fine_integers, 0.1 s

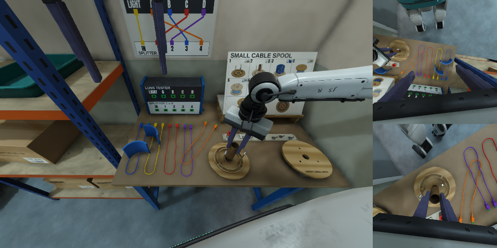R 360 -279 102, -1 0 -100, 82 58 0, 30. L 440 18 405, 0 0 -100, 0 100 0, 128. Base. Camera 147 -22 519, 67 -19 -72, -28 -96 0
35998,-27948,10187,-14448,-27823,19,2985,44037,1773,40504,-7,31412,-3,12800,0,0,0

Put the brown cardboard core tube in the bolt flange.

35998,-27948,9587,-14443,-27826,22,12,44036,1772,40494,-5,31415,-3,12800,-8,-6,3
